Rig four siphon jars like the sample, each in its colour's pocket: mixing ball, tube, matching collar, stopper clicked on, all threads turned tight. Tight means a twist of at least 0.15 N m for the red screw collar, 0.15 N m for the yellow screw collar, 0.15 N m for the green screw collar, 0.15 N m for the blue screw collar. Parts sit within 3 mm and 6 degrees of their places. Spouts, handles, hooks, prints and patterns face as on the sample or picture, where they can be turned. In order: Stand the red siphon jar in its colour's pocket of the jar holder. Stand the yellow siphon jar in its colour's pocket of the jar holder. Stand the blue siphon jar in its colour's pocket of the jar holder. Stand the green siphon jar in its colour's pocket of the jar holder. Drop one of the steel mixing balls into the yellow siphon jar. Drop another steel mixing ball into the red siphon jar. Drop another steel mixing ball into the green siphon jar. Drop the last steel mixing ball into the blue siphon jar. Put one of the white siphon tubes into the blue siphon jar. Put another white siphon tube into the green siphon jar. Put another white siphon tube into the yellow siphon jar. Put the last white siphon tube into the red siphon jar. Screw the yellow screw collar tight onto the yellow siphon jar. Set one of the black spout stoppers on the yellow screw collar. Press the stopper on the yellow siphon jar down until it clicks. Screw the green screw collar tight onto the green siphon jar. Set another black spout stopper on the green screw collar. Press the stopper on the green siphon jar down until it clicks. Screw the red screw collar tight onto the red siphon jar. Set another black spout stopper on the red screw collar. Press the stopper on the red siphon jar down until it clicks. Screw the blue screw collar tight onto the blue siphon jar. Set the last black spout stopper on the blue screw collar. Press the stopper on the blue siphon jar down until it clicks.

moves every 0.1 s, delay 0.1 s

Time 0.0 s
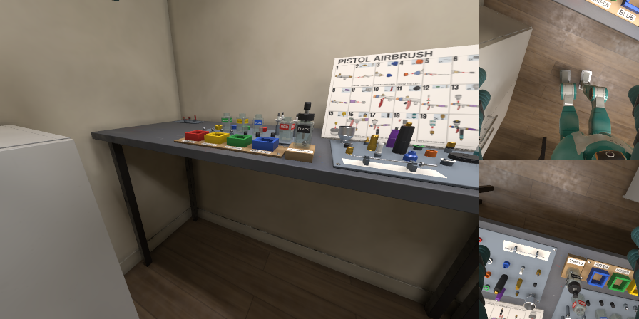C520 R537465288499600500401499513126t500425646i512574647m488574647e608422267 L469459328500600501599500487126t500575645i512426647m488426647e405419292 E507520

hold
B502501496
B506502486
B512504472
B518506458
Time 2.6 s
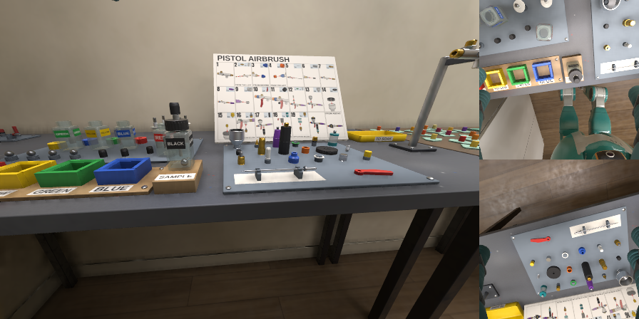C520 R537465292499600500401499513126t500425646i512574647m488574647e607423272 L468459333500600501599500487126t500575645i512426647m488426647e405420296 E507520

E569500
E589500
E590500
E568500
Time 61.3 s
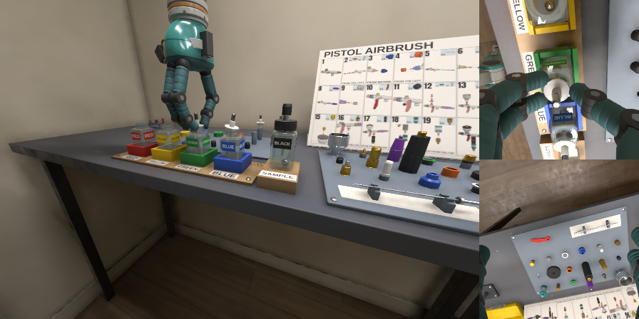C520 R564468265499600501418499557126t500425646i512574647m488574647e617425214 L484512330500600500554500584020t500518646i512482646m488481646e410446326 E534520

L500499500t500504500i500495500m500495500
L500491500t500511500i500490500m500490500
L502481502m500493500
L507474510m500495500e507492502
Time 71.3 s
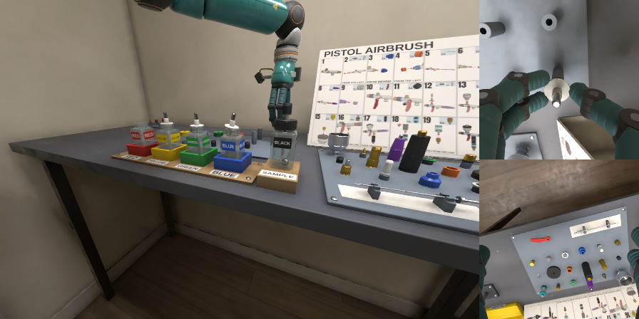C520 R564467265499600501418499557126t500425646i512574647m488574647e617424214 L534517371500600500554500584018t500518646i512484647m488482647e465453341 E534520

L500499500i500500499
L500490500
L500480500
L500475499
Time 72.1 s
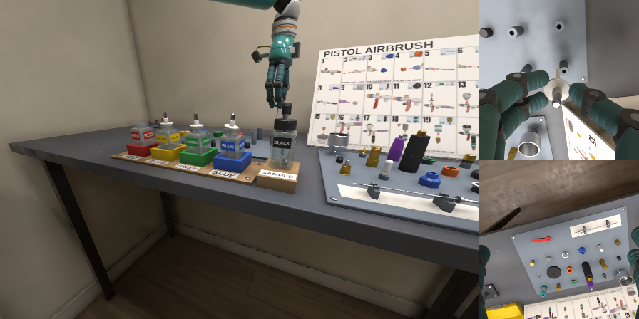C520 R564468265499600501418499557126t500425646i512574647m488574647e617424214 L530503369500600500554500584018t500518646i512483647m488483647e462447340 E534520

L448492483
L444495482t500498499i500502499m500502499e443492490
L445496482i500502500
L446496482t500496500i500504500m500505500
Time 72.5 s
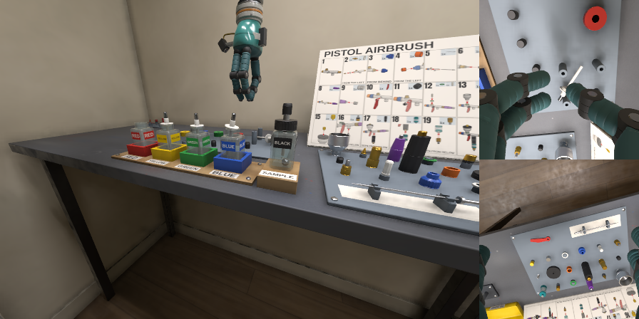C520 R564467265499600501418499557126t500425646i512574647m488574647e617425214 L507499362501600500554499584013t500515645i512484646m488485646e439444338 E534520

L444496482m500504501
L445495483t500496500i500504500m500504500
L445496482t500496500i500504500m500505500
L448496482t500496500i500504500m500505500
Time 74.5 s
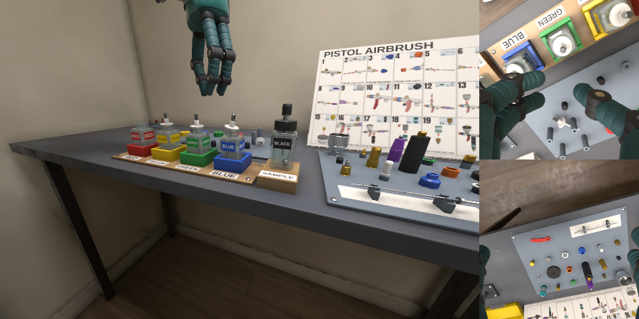C520 R564468265499600501418499557126t500425646i512574647m488574647e617424214 L492497331500600500435500576026t500522645i512479646m488479646e416442328 E534520

L528509475500456500500e528487509
L519508483499474500500e521475499
L509505492499489500500e511467490
L502504497500494499500e505466485
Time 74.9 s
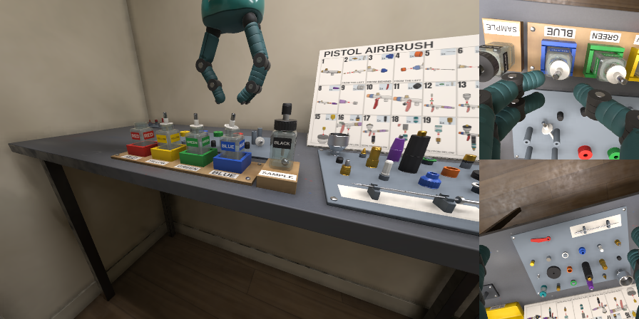C520 R564468265499600500418499557126t500425646i512574647m488574647e617424214 L502500322499600500406499534026t500522645i512479646m488479646e427436331 E534520

L502505498500495499500e506470486
L503505498499496500500e510474488
L503504499499495500500e510476488
L501502500e506485491
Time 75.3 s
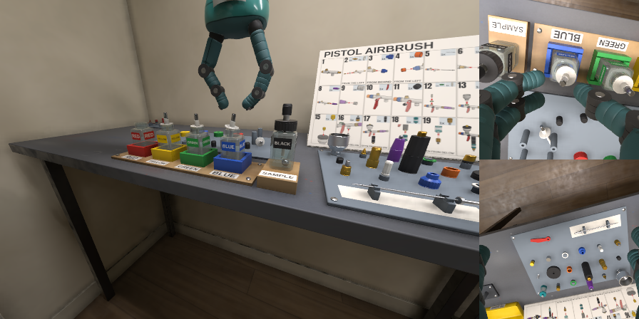C520 R564468265499600501418499557126t500425646i512574647m488574647e617425214 L503502321500600499404500527026t500522645i512479646m488479646e431422326 E534520

hold
hold
L500500501501500500500
L500500500
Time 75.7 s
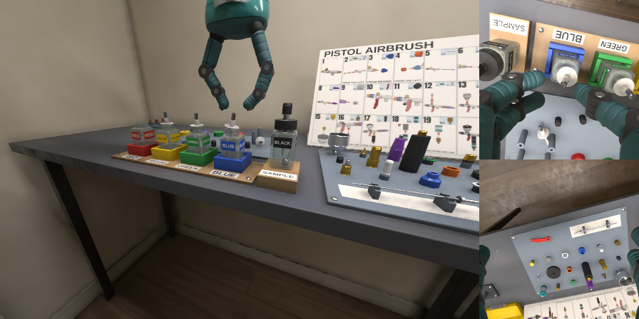C520 R564467265499600501418499557126t500425646i512574647m488574647e617424214 L503502321500600499403500525026t500522645i512479646m488479646e432418323 E534520

hold
hold
hold
L501506500
L502512500e508497501
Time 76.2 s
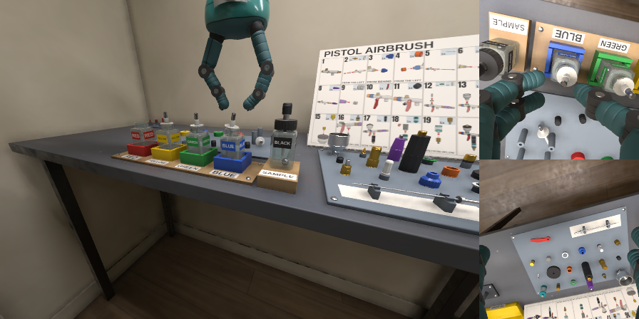C520 R564467265499600501418499557126t500425646i512574647m488574647e617424214 L503502321500600500403500525026t500522645i512479646m488479646e432418323 E534520

L501512500e509495500
L501510501e506496499
L500508501e505498500
L500505500e503499500
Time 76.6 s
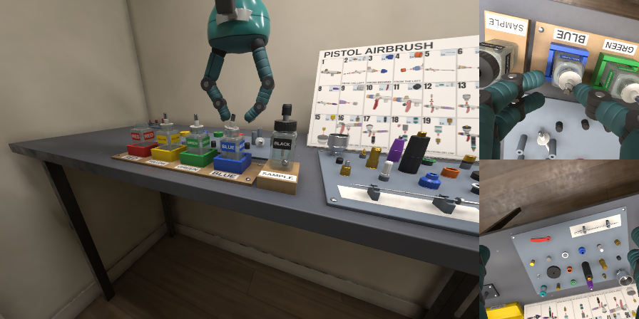C520 R564468265499600501418499557126t500425646i512574647m488574647e617425214 L503508321500600500403500525026t500522645i512479646m488479646e436417323 E534520

L500504500e502499500
L499504500499500500500e502500500
L500504500
hold
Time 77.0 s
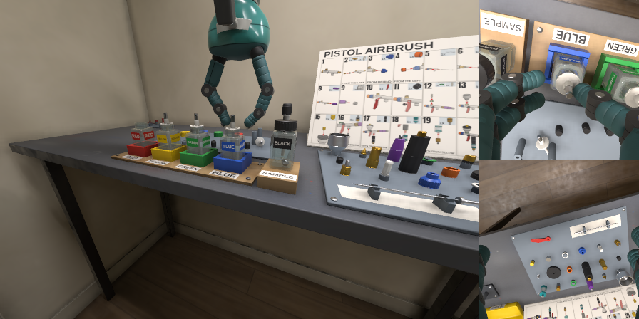C520 R564468265499600501418499557126t500425646i512574647m488574647e617425214 L503510322500600499403500525026t500522645i512479646m488479646e437416323 E534520

L500501500
L500501500
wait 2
L500498500
L500495500
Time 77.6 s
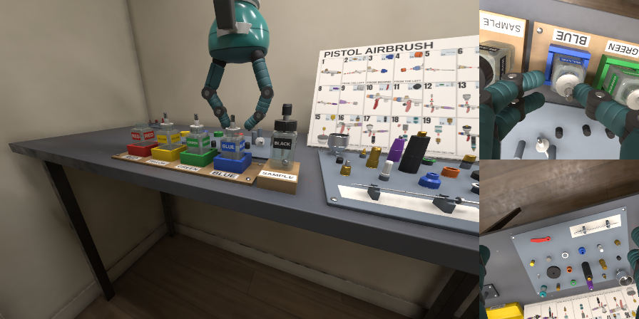C520 R564468265499600501418499557126t500425646i512574647m488574647e617425214 L503510321500600499403500525026t500522645i512479646m488479646e437417324 E534520

L500491500e495502500
L500488500e492504500
L500486500e492504500
L500486499e493503500
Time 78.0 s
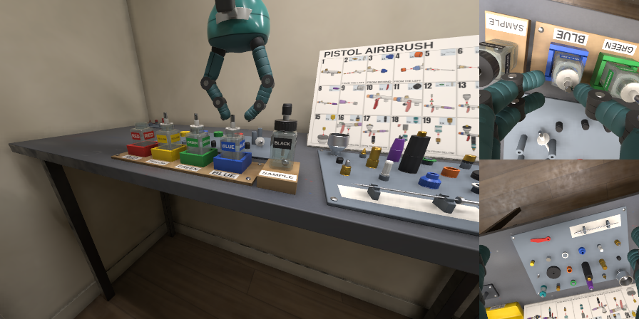C520 R564468265499600500418499557126t500425646i512574647m488574647e617425214 L503506322500600499403500525026t500522645i512479646m488479646e435417323 E534520

L500491499e496501500
hold
hold
hold
L500500500501500500500
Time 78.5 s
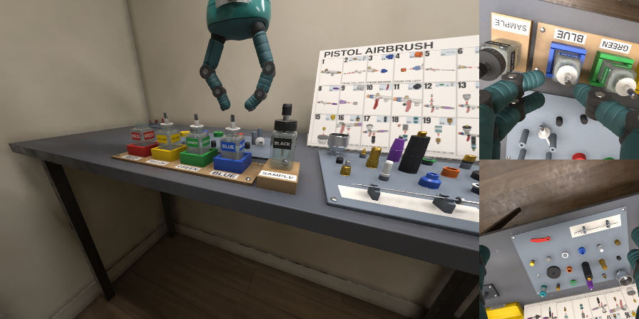C520 R564468265499600501418499557126t500425646i512574647m488574647e617425214 L503503321500600499403500524026t500522645i512479646m488479646e433418323 E534520

L500499501t500496500i500503500m500504500
L501492502t500495500i500504500
L503487506500501500500i500504500m500504500e497506503
L510496521500504500500t500497499e503516512
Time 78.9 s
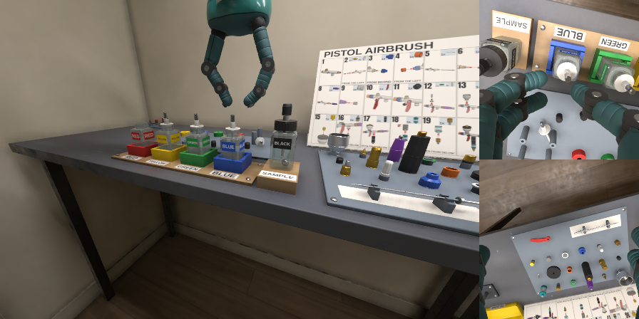C520 R564468265499600501418499557126t500425646i512574647m488574647e617425214 L504500322500600500403500525019t500518645i512482646m488482646e433418323 E534520

L516510536500507500500t500491497i500507498m500507498e513523519
L519519543500509500500t500498500i500501500m500501500e518527522
L520523543500510500500t500494499i500504499m500504499e521525520
L519525541501509500500t500504502i500498501m500498501
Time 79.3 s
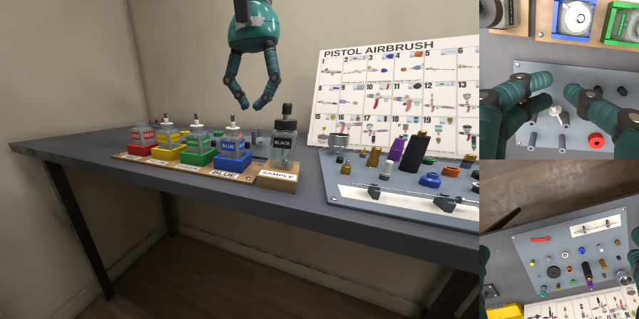C520 R564467265499600501418499557126t500425646i512574647m488574647e617424214 L511505337500600499406500535010t500513644i512486646m488486646e437427330 E534520

L517525538501508499500m500498501
L511523526501505499500t500505501
L505521512501502500500
L502512504
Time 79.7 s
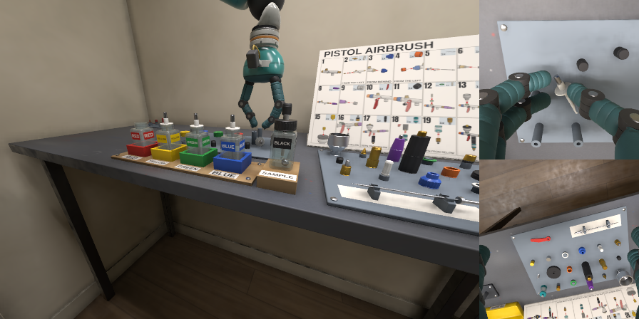C520 R564468265499600501418499557126t500425646i512574647m488574647e617424214 L517516351500600500410500544015t500517645i512485646m488485647e447434336 E534520

hold
hold
hold
L500505499500502500500
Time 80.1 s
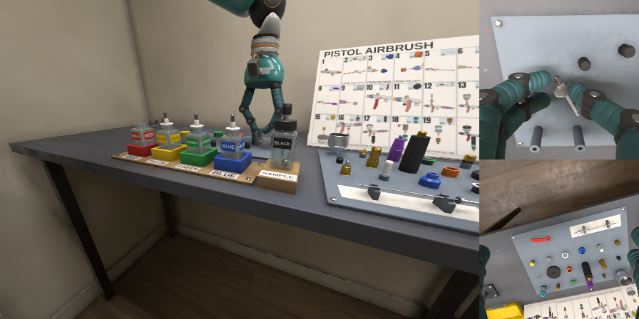C520 R564468265499600501418499557126t500425646i512574647m488574647e617425214 L518518352500600500411500545016t500517645i512484646m488485647e448436336 E534520

L500511499500504500500
L500513499
L500513500
L500512500
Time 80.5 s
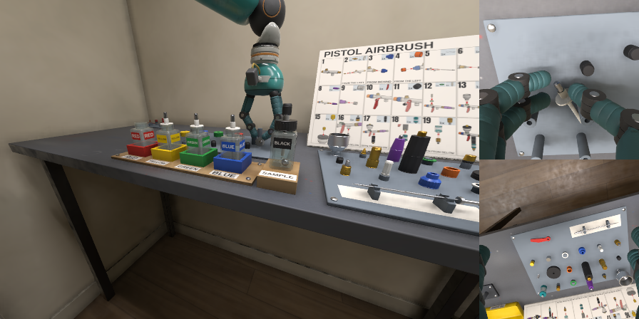C520 R564468265499600501418499557126t500425646i512574647m488574647e617425214 L518523351500600500412500548016t500517645i512484646m488485647e449438337 E534520

L500509500
L500507500
L500505500
hold
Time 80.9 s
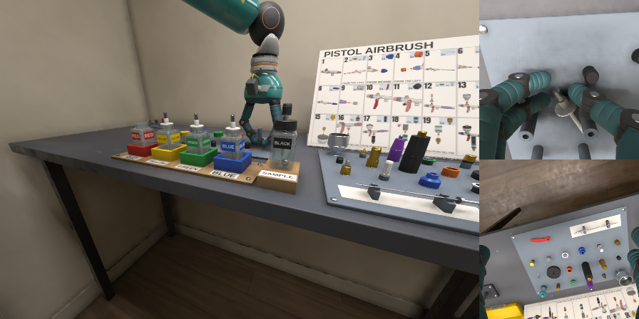C520 R564468265499600501418499557126t500425646i512574647m488574647e617425214 L518526351500600500412500548016t500517645i512484646m488485647e450439338 E534520

L500501500
hold
hold
Lt500496500i500503500m500504500
Lt500495500i500504500m500505500
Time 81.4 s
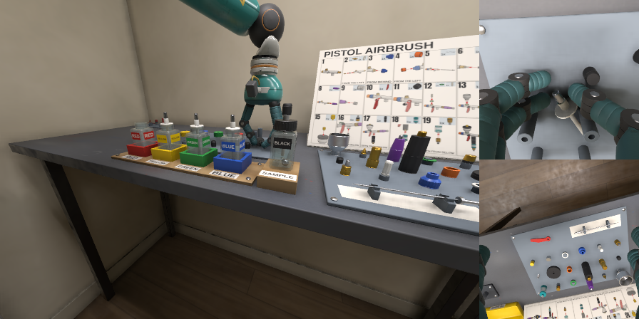C520 R564468265499600501418499557126t500425646i512574647m488574647e617425214 L518527351500600500412500548016t500517645i512484646m488485647e450439338 E534520

Lt500495500i500504500m500505500
Lt500495500i500504500m500505500
Lt500495500i500504500m500505500
Lt500495500i500505500m500505500
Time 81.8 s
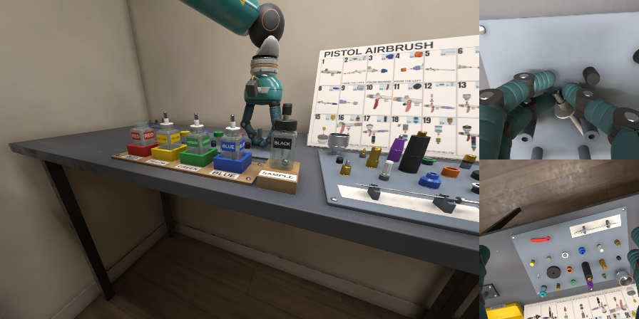C520 R564468265499600501418499557126t500425646i512574647m488574647e617425214 L518527351500600500412500548004t500511645i512489646m488490647e450439338 E534520

Lt500499500i500505500m500501500
Lt500501500i500505500
Lt500497498i500501499m500504498
Lt500495498m500505498
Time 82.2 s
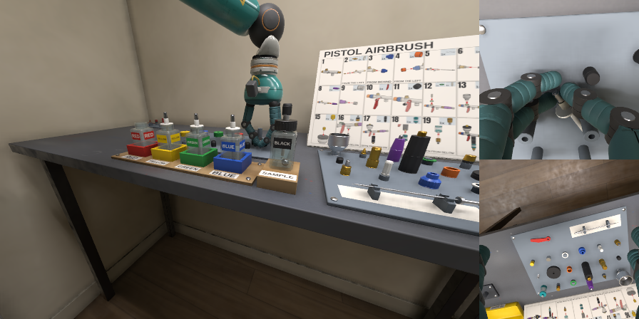C520 R564468265499600501418499557126t500425646i512574647m488574647e617425214 L518527351500600500412500548000t500510646i512495647m488491647e450439338 E534520

hold
hold
hold
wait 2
L500500498
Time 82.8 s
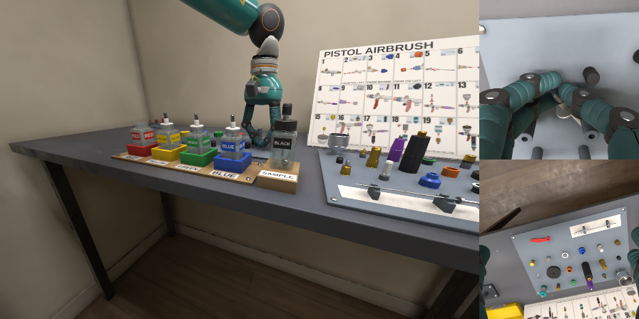C520 R564468265499600501418499557126t500425646i512574647m488574647e617425214 L518527351500600500412500548000t500508645i512494646m488491647e450439338 E534520

L500500496
L501499492
L501500488
L502500486e502494498
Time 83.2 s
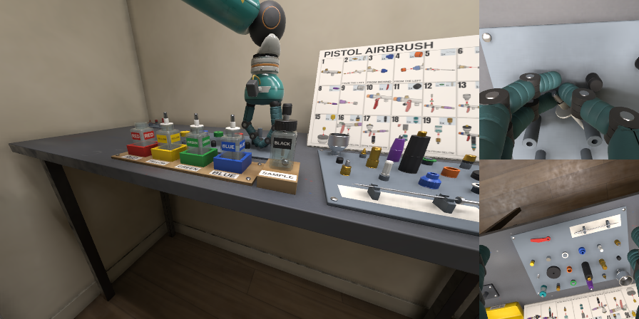C520 R564468265499600501418499557126t500425646i512574647m488574647e617425214 L518526349500600500412500548000t500508645i512494646m488491647e450439338 E534520

L502500486
L501500486
L501500487
L501500491
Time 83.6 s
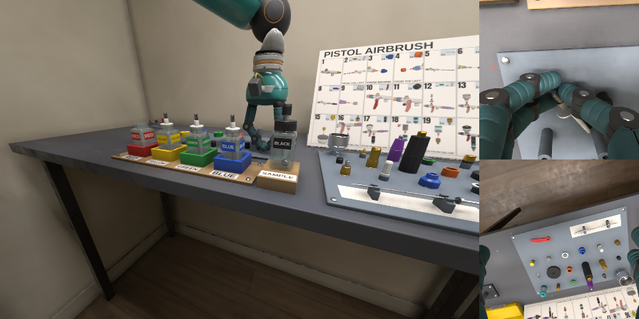C520 R564468265499600501418499557126t500425646i512574647m488574647e617425214 L518527342500600500412500548000t500508645i512494646m488491647e450437337 E534520

L501500494
hold
hold
hold
Lt500499500m500503499
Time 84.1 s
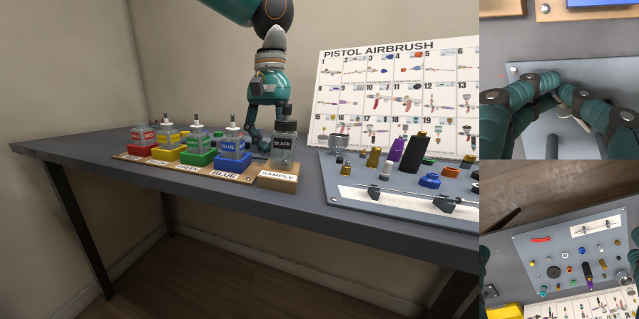C520 R564468265499600501418499557126t500425646i512574647m488574647e617425214 L519526340500600500412500548000t500508645i512494646m488491647e451436337 E534520

Lt500501500m500501500
Lt500501500i500498500m500498500
Lt500502500i500497500m500497500
Lt500504500i500495500m500496500
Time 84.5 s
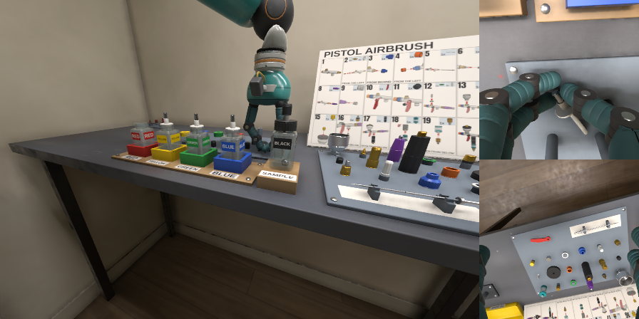C520 R564468265499600501418499557126t500425646i512574647m488574647e617425214 L519527340500600500412500548001t500510646i512493646m488490647e451436337 E534520

Lt500508500i500491501m500492500
Lt500514500i500486501m500487500
Li500488501
Lm500493499
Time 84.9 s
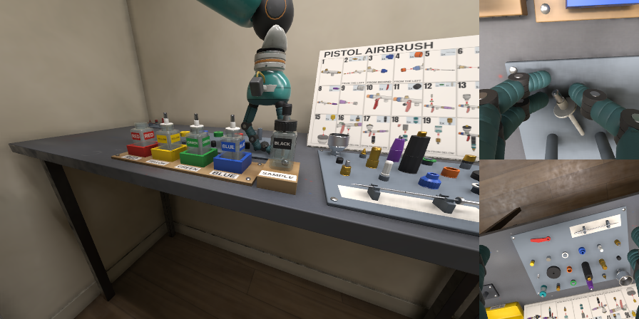C520 R564468265499600501418499557126t500425646i512574647m488574647e617425214 L519527340500600500412500548022t500520646i512482646m488480647e451437337 E534520

Li500496500
hold
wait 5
L500499500
L500497500
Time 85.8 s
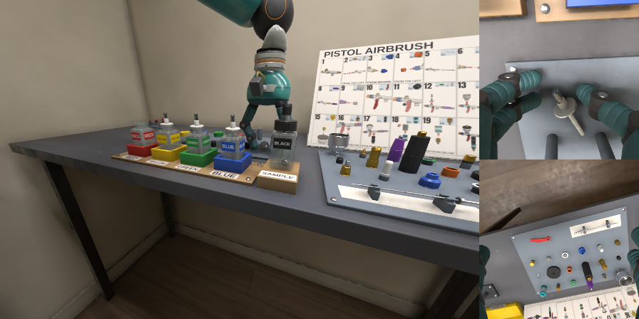C520 R564468265499600501418499557126t500425646i512574647m488574647e617425214 L519527340500600500412500548032t500525646i512476647m488476646e451437337 E534520

L500495500
L500492499
L500489500500497500500
L500488502500492500500
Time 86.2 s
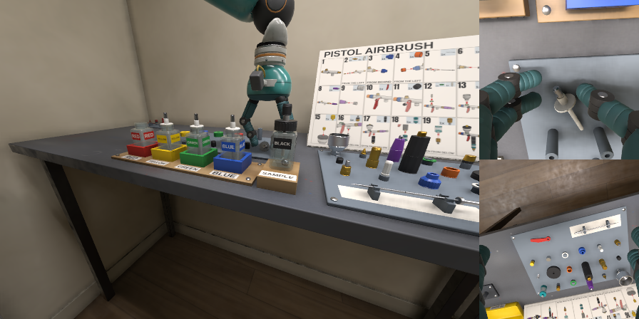C520 R564468265499600501418499557126t500425646i512574647m488574647e617425214 L519524340500600500412500547032t500525646i512476647m488476646e450436337 E534520

L499490504500486500500
L499494506500480500500
L499497506500477500500e501494497
L500499504499478500500e511478490
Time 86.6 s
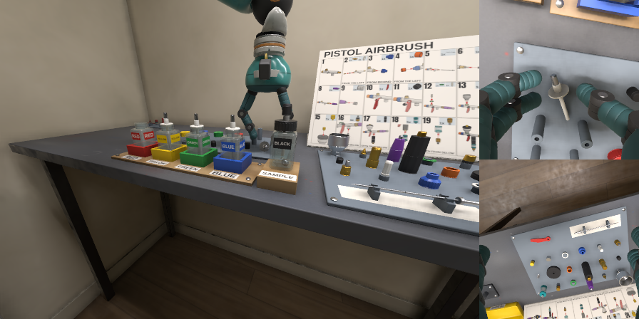C520 R564468265499600501418499557126t500425646i512574647m488574647e617425214 L518520342500600500403500524032t500525646i512476647m488476646e449434336 E534520

L500500503499481500500e523462481
L500499505500484500500e526461478
L499499506501486500500e523471481
L499499505500489500500e515484488
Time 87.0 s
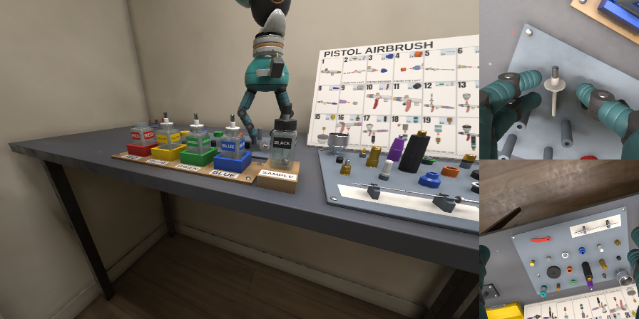C520 R564467265499600501418499557126t500425646i512574647m488574647e617424215 L518520344500600499400500497032t500525646i512476647m488476646e457421329 E534520

Le507494495
L500500501
L500500500500500500500
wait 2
L500505501501502501500
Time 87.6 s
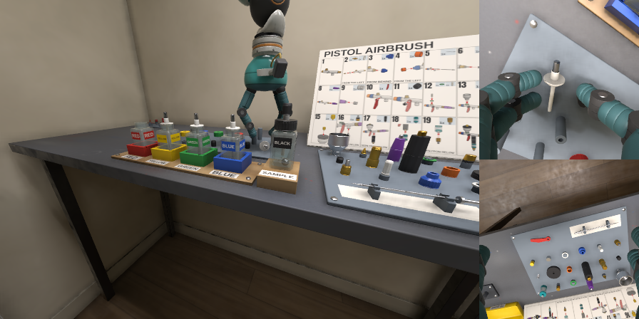C520 R564467265499600501418499557126t500425646i512574647m488574647e617424214 L518519345500600499401500489032t500525646i512476647m488476646e461417326 E534520

L501510501502504501500
L501512501502504500500
L501512501502504500500
L500512501502505500500e504506504
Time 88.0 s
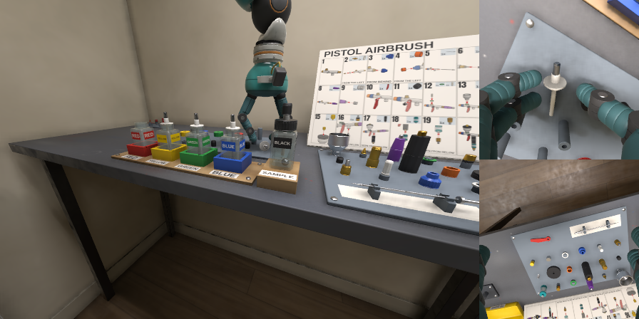C520 R564468265499600501418499557126t500425646i512574647m488574647e617424214 L518523345500600501400500493032t500525646i512476647m488476646e463418326 E534520

L500511501502504500500e503506504
L500506500501502500500
hold
hold
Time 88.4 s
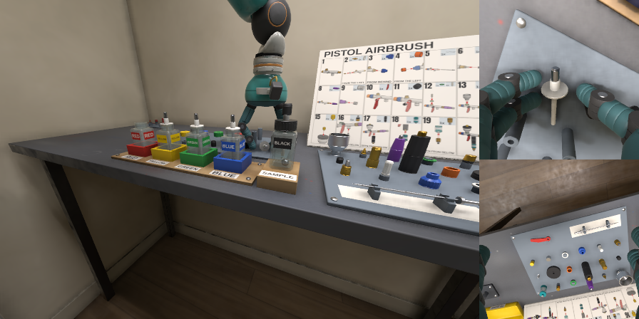C520 R564468265499600501418499557126t500425646i512574647m488574647e617425214 L518527346499600504400499499032t500525646i512476647m488476646e464420327 E534520

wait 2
Lt500495500i500504500m500504500
Li500505500
Lt500495500i500505500m500504500
Lt500495500i500505500m500504500
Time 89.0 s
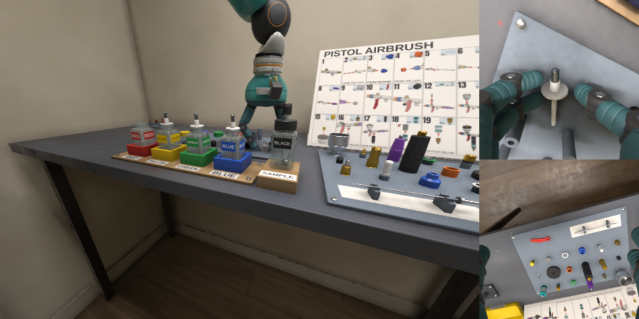C520 R564468265499600501418499557126t500425646i512574647m488574647e617425214 L518527346500600504400500499024t500521646i512480647m488479646e464420327 E534520

Lt500495500i500505500m500504500
Lt500495500i500505500m500504500
Lt500495500i500505500m500504500
Lt500497500i500505500m500504500
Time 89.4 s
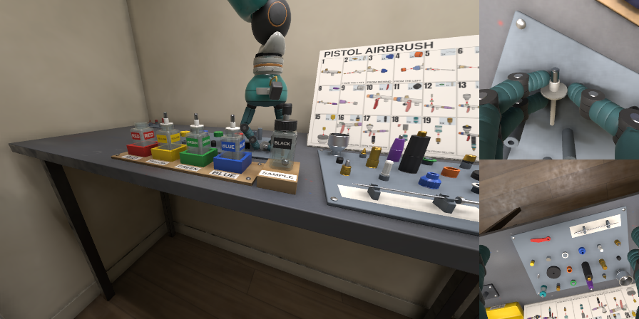C520 R564468265499600501418499557126t500425646i512574647m488574647e617425214 L518527346500600504400500499015t500516646i512484647m488483646e464420327 E534520

Lt500500499i500500499m500504500
Lt500497499i500502499m500501500
Lt500494498i500504499m500501499
Li500504499
